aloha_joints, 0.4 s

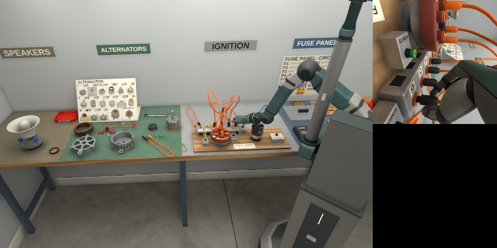R joints -90 53 109 -46 -54, 73 639 949, 48 58 -66, -65 74 17, 11, tips 14 29 124, 16 65 126, 7 45 62. Torso joints 745. Base. Camera -1138 6 1895, 61 54 -58, 65 -76 -2
[-1.579, 0.922, 1.898, -0.810, -0.948, 0.11, 0.014, 0.029, 0.124, 0.016, 0.065, 0.126, 0.007, 0.045, 0.062, 0.745, 0.000, 0.000, 0.000]

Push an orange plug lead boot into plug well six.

[-1.569, 0.841, 1.841, -0.500, -0.767, 0.12, 0.014, 0.028, 0.124, 0.016, 0.065, 0.126, 0.007, 0.044, 0.068, 0.745, 0.000, 0.000, 0.000]
